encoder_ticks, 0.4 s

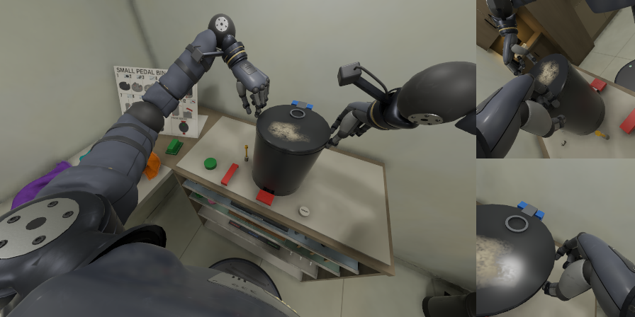R joints 120 39 -105 120 75 -67 94, 505 -67 257, 2 23 -97, 100 -6 1, 28, tips 15 17 125, 16 76 126, 6 44 74, -10 40 66, -22 39 60. L joints 74 36 -44 78 114 -104 -65, 523 165 257, -1 -17 -98, 39 91 -16, 8, tips 15 -31 124, 15 -63 125, 6 -44 74, -10 -40 66, -22 -39 59. Torso joints 680. Base. Camera 119 32 546, 58 26 -77, 41 -91 0
3414,2490,857,3409,2900,1280,3119,28,15,17,125,16,76,126,6,44,74,-10,40,66,-22,39,60,2892,2456,1542,2936,3346,867,1313,8,15,-31,124,15,-63,125,6,-44,74,-10,-40,66,-22,-39,59,680,0,0,2048

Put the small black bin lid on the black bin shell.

3431,2511,849,3415,2923,1287,3099,23,27,21,123,16,75,125,6,44,74,-10,41,66,-21,39,59,2903,2462,1549,2929,3357,852,1312,22,15,-31,124,11,-91,126,6,-44,74,-10,-40,66,-22,-39,59,680,0,0,2048
